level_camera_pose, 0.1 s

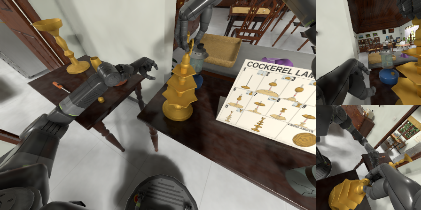R 96 150 361, 1 100 0, -100 1 -9, 6, tips 17 37 124, 25 55 125, 3 59 125, -12 58 121, -27 54 109. L -29 318 468, 67 71 21, -27 50 -82, 24, tips 15 -19 125, 15 -74 126, 6 -43 74, -10 -41 66, -21 -39 59. Base. Camera 500, -3 78 62, 100 4 0
R524538340501600500400501491006t500500500i500500500m500500500r500500500l500500500 L493579367567571521473550418024t500500500i500500500m500500500r500500500l500500500 B500500500

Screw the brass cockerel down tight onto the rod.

R523538340500600500401500514000t502530486i495482491m501489495r500497499 Li500501500m500499499l500500499
